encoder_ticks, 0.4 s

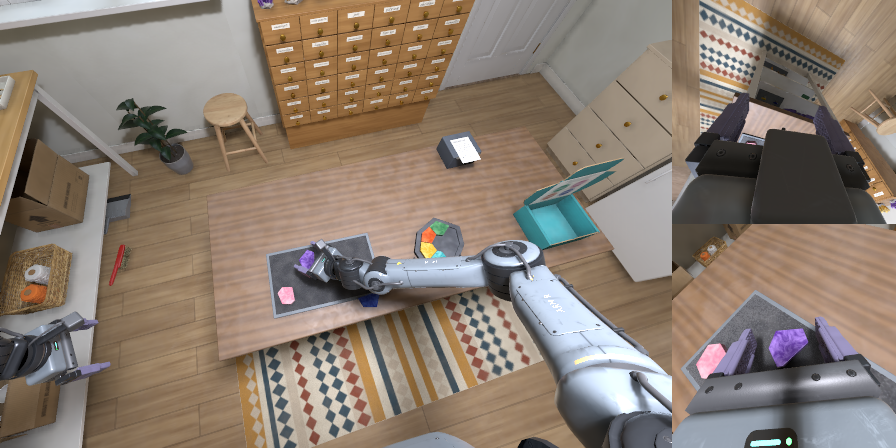R joints 45 27 -103 83 10 -23 -117, 487 19 927, 56 55 -62, 70 -71 0, 83. L joints -17 106 -20 110 -44 3 -141, 338 525 1094, 10 -5 -99, 95 31 8, 94. Torso joints 727. Head -13 66. Camera 218 -14 1757, 40 -9 -91, -23 -97 0
2565,2354,871,2993,2159,1791,721,83,1859,3252,1817,3301,1549,2085,438,94,727,1895,2799

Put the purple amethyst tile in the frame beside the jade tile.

2558,2345,869,2974,2165,1801,719,83,1860,3252,1817,3301,1549,2086,438,94,727,1895,2799
